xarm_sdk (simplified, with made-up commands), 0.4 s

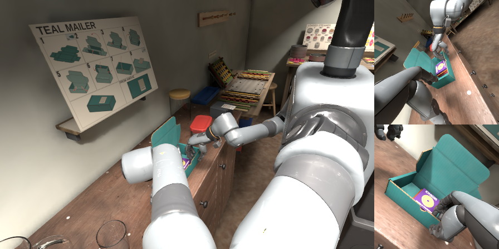R 445 -90 55, 9 0 -100, 100 3 9, 20, tips 17 30 123, 25 66 125, 6 66 124, -14 66 121. L 460 173 132, 16 -3 -99, -27 96 -8, 96, tips 17 12 122, 28 -100 125, 6 -105 125, -18 -106 121. Base. Camera 155 559 626, 39 -78 -49, -90 -43 -4
right.set_servo_cartesian([445.4, -90.5, 55.1, 174.9, 0.3, 91.8])
right.set_gripper_position(173)
right.move_thumb(17.1, 29.5, 123.1)
right.move_index(25.2, 65.5, 124.7)
right.move_middle(5.6, 65.6, 124.1)
right.move_ring(-14.3, 66.2, 120.5)
left.set_servo_cartesian([459.8, 172.6, 132.0, -175.6, 8.1, -163.5])
left.set_gripper_position(850)
left.move_thumb(16.6, 11.5, 122.3)
left.move_index(28.5, -100.2, 125.3)
left.move_middle(5.6, -105.1, 124.9)
left.move_ring(-17.9, -105.7, 121.1)
base.move(0.0, 0.0, 0.0)

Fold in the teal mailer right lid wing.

right.set_servo_cartesian([445.0, -92.1, 61.5, 175.1, 0.1, 91.7])
right.set_gripper_position(234)
right.move_thumb(17.1, 25.9, 123.1)
right.move_index(25.2, 67.6, 124.7)
right.move_middle(5.6, 67.4, 124.4)
right.move_ring(-14.4, 68.8, 120.5)
left.set_servo_cartesian([459.4, 166.0, 130.9, -175.7, 8.3, -164.3])
left.move_thumb(16.7, 11.4, 122.4)
left.move_index(28.7, -104.4, 123.7)
left.move_middle(5.6, -105.3, 124.9)
left.move_ring(-17.5, -104.9, 121.2)
